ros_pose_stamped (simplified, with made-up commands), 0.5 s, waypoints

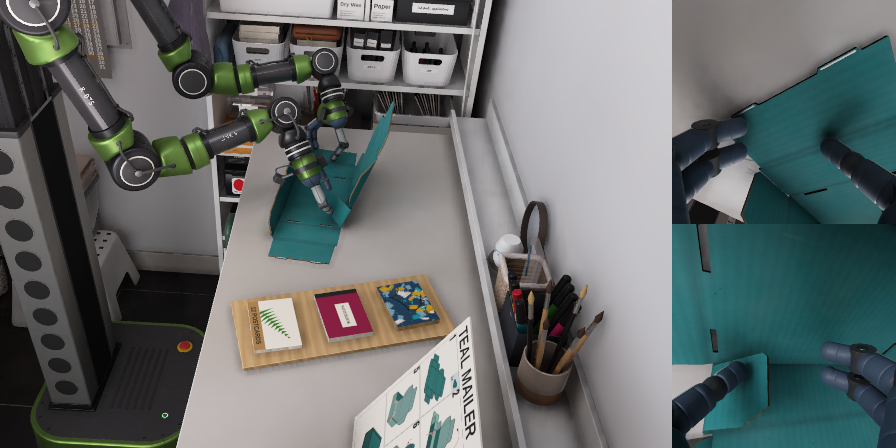R 589 -13 35, 41 21 -89, -22 97 12, 60, tips 0 -40 137, 12 38 138, -12 38 139. L 568 248 13, -19 -16 -97, 72 -69 -3, 60, tips 0 39 138, 12 -38 138, -12 -38 139. Base. Camera 609 -1318 923, 0 81 -59, 100 3 5
right_pose: {position: {x: 0.5887, y: -0.0132, z: 0.0353}, orientation: {x: -0.093, y: 0.967, z: 0.085, w: 0.222}}
right_gripper: {position: 0.0603}
right_thumb: {thumb_x: 0.0000, thumb_y: -0.0396, thumb_z: 0.1375}
right_index: {index_x: 0.0115, index_y: 0.0379, index_z: 0.1384}
right_middle: {middle_x: -0.0115, middle_y: 0.0378, middle_z: 0.1388}
left_pose: {position: {x: 0.5677, y: 0.2484, z: 0.0134}, orientation: {x: 0.911, y: 0.392, z: -0.121, w: 0.036}}
left_gripper: {position: 0.0599}
left_thumb: {thumb_x: 0.0000, thumb_y: 0.0392, thumb_z: 0.1376}
left_index: {index_x: 0.0115, index_y: -0.0379, index_z: 0.1384}
left_middle: {middle_x: -0.0115, middle_y: -0.0378, middle_z: 0.1385}
base: {forward: 0.0000, left: 0.0000, turn_left: 0.000}

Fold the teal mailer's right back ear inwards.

right_pose: {position: {x: 0.6118, y: 0.0051, z: 0.0215}, orientation: {x: -0.086, y: 0.967, z: 0.085, w: 0.224}}
right_gripper: {position: 0.0586}
right_thumb: {thumb_x: 0.0000, thumb_y: -0.0383, thumb_z: 0.1375}
right_index: {index_x: 0.0115, index_y: 0.0379, index_z: 0.1383}
right_middle: {middle_x: -0.0115, middle_y: 0.0377, middle_z: 0.1389}
left_pose: {position: {x: 0.5670, y: 0.2488, z: 0.0008}, orientation: {x: 0.910, y: 0.394, z: -0.128, w: 0.034}}
left_gripper: {position: 0.0654}
left_thumb: {thumb_x: 0.0000, thumb_y: 0.0443, thumb_z: 0.1386}
left_index: {index_x: 0.0115, index_y: -0.0379, index_z: 0.1413}
left_middle: {middle_x: -0.0115, middle_y: -0.0380, middle_z: 0.1383}
